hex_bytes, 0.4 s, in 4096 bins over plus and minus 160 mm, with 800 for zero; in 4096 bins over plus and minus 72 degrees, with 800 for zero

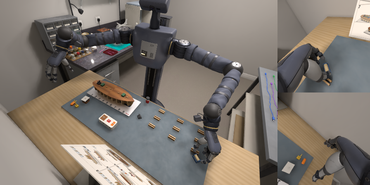R -405 436 595, 0 100 0, -45 0 -89, 96, tips 15 -12 123, 21 106 124, 4 106 125, -13 107 122, -28 104 102. L 325 613 243, -31 94 -14, -33 3 94, 25, tips 15 -19 125, 15 -74 125, 6 -44 74, -10 -41 66, -21 -40 59. Base. Camera 671, 4 67 74, 100 -6 0

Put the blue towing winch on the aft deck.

8008008008008008000008008008008008008008008008008008008008008008007A68109087FC80180BBDB800800800800800800800800800800800800800800800800800800
